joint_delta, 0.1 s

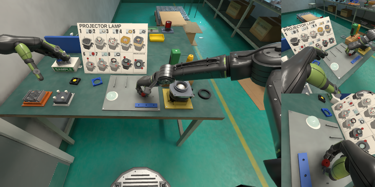R joints 95 25 -121 93 71 -27 35, 522 -23 30, 0 0 -100, 67 74 0, 19, tips 15 30 124, 24 64 125, 6 64 125, -10 40 66, -21 39 59. L joints 53 71 -26 100 111 -79 17, 440 293 287, -21 -54 -82, -93 36 1, 96, tips 15 12 123, 21 -106 124, 4 -106 125, -13 -107 122, -28 -104 102. Torso joints 399. Base. Head -1 51. Camera 99 1 554, 63 -1 -78, -2 -100 0

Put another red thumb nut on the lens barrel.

R500500500500500500500484t501511497i499495499m500495499r500500497l501500497 B500500500
